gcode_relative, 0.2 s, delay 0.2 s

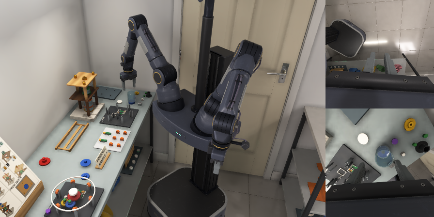R 56 -597 136, 0 0 -100, -100 2 0, 73. L 320 440 326, 0 0 -100, 86 50 0, 22. Base. Camera 1022 936 1165, -53 -64 -56, -77 63 2

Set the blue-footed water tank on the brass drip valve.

G4 P0
